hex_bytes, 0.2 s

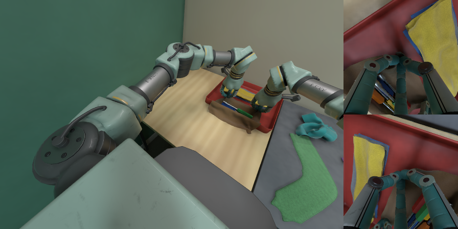R 458 443 408, 30 93 22, -74 37 -56, 0, tips 0 -5 147, 8 2 147, -8 5 148. L 327 447 517, 16 97 19, 62 -25 74, 0, tips 0 5 148, 9 -6 147, -7 -3 148. Base. Camera 482, 0 77 64, 100 0 0

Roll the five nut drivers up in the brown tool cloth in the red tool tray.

800800800800800800F198008008008008008008008008007FB8027E4800800800F15800800800800800800800800800800800800
